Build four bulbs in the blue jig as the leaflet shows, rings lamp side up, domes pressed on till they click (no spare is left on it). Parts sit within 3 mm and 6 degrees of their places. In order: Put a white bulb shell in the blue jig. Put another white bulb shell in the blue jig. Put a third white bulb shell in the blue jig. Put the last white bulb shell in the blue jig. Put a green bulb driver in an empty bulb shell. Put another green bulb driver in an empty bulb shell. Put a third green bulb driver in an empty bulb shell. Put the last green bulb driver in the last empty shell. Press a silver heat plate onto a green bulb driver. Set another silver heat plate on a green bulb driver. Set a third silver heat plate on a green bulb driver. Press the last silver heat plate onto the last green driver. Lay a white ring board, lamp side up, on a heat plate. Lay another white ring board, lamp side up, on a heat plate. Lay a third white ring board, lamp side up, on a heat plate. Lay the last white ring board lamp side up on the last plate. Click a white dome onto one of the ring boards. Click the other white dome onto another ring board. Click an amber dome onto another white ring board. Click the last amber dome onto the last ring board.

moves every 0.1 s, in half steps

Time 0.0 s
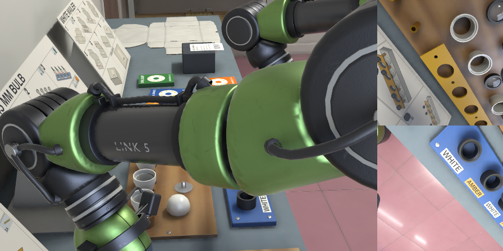C528 R541612438500600500417500555126t500425646i512574647m488574647e594526402 L480613346500600500583500445126t500575645i512426647m488426647e533526310

R504498498t500501500i500499500m500499500 L504498498
R499496498503508501500t500509500i500491500m500491500 L497496499505504502500
R494490501504522500500t500512500i500488500m500488500 L491492500514508506500
R487484502508544503500t500511500i500489500m500489500 L482484500526516512500
R481476503511564504500t500510499i500490499m500490499 L477474498536522518500
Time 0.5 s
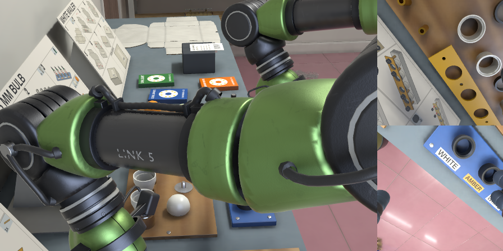C528 R539611438500600502424499565109t500436646i512562647m488562647e594526402 L478612346497600507581506441126t500575645i512426647m488426647e535530308

R479472502511578504500t500511500i500489500m500489500 L477462494542530521500
R478470500509584504500t500511500i500489500m500489500 L483450488542534526500
R479470499509586504500t500512500i500488500m500488500 L494438483540536527500
R480470496507586505500t500511500i500489500m500489500 L502430477538536530500
R480470496507586505500t500511500i500489500m500489500 L513420469534538532500
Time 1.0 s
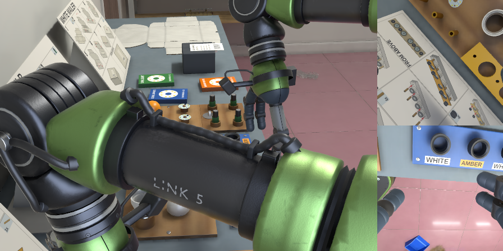C528 R534605439501599510481490598073t500454646i512544647m488544647e599530401 L474599344484590542557543430126t500575645i512426647m488426647e548542295

R481468494504586504500t500511500i500489500m500489500 L524412463529538535500
R482468491503586505500t500510499i500492499m500492499 L536406460525538537500
R481468489501586506500t500503500i500497500m500497500 L545402455521538537500
R482470487501584506500t500508498i500493499m500493499 L551402454518536536500
R481470485498584505500t500500501i500499500m500499500 L557404453513534536500
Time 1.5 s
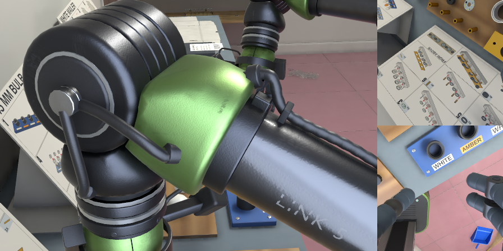C528 R529598437505599510544489589051t500466645i512534646m488534646e605536397 L482578336477575562522566428126t500575645i512426647m488426647e566550283

R479470481498586505500t500499500 L560408454511532535500
R479468481496586506500t500497501 L564410454508530534500
R479468479495582507500 L563416457504528531500
R479470479495576507500 L563422462503524528500
R482472482494564505500 L555436468501520524500
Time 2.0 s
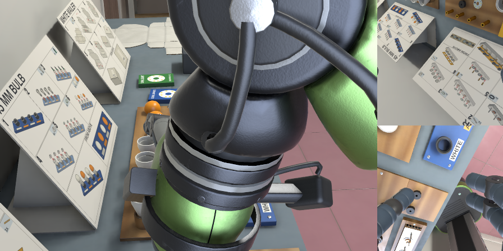C528 R524592433505600504588494547054t500464646i512535646m488535646e609540392 L495560326474566570490570430126t500575645i512426647m488426647e582553276

R486478485496550504500 L543450474500516518500
R491486491497532504500 L530468483499510512500
R496494496499516503500
hold
R502498499
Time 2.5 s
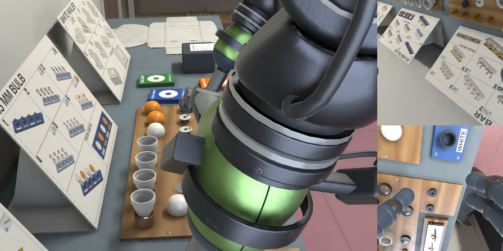C528 R522590431504600501595496530054t500464646i512535646m488535646e610541390 L500554324473565571481569430126t500575645i512426647m488426647e587553274

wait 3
R504498498 L504498498
R505498497 L504498498
R505498497 L504498498
L504498498
hold
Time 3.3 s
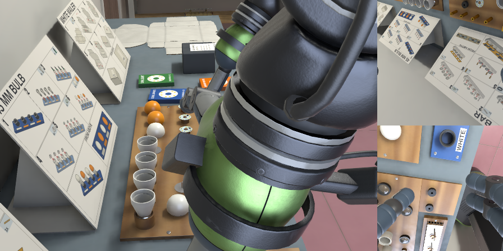C528 R523589431504600501595496530054t500464646i512535646m488535646e611542390 L500554324473565571481569430126t500575645i512426647m488426647e587553274

hold
hold
B501496503
B503489507
B505481512
B507473517
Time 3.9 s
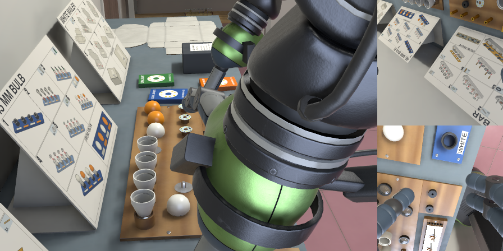C528 R521589433504600502595496532054t500464646i512535646m488535646e610542393 L501554325472565571483569430126t500575645i512426647m488426647e589553277

B509466521
B511460525
B513454529
B515448533
B517444536
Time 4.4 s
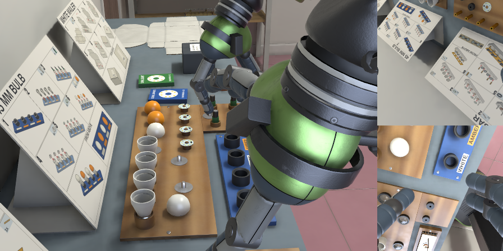C528 R516589444503600502591496542054t500464646i512535646m488535646e609542413 L508554335464565567491569428126t500575645i512426647m488426647e599553295

B518440538
B519437541
B520434543
B520432544
B520430544
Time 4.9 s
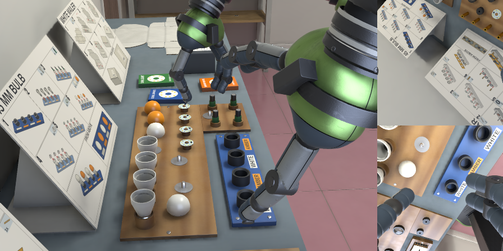C528 R505589459503600502583496556054t500464646i512535646m488535646e602542442 L514554350454565561502569428126t500575645i512426647m488426647e611553324

B521430544
B521431544
B520432544
B520434542
B519438540
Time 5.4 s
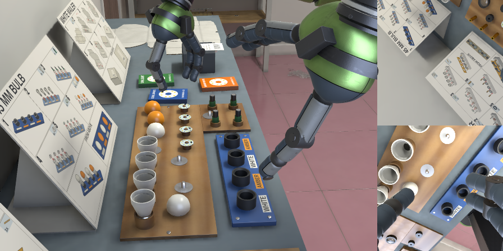C528 R494590473503600503574496567054t500464646i512535646m488535646e591542472 L519554366446565553512569429126t500575645i512426647m488426647e618553357

B517442537
B515446535
B514450532
B513456528
B511463524
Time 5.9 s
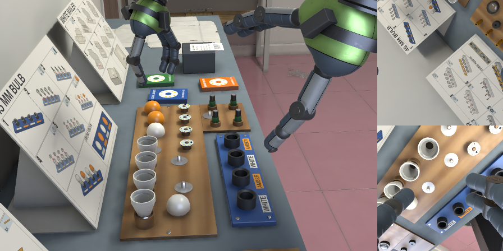C528 R481589483502600503564496577054t500464646i512535646m488535646e578542493 L520554380439565546522569431126t500575645i512426647m488426647e620553383

B508470519
B506476515
B504484510
B502492506
hold
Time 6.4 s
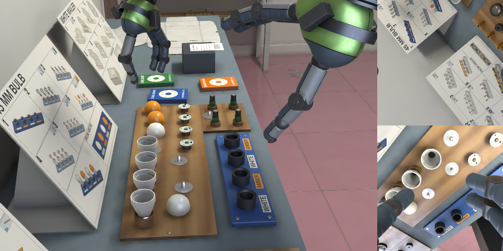C528 R477590485502600503561496579054t500464646i512535646m488535646e573542501 L520554385437565543525569432126t500575645i512426647m488426647e620553393

hold
hold
hold
hold
hold
